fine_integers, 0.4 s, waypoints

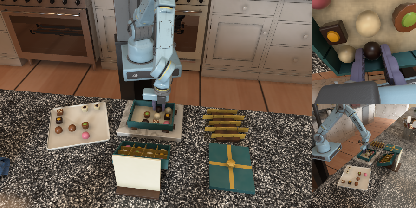R 564 39 40, -1 0 -100, -27 -96 0, 26. Base. Camera 1369 -103 761, -75 11 -65, 14 99 0
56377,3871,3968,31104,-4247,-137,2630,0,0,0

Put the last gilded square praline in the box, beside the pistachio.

56362,3868,3924,31103,-4249,1,4130,-4,-21,-1
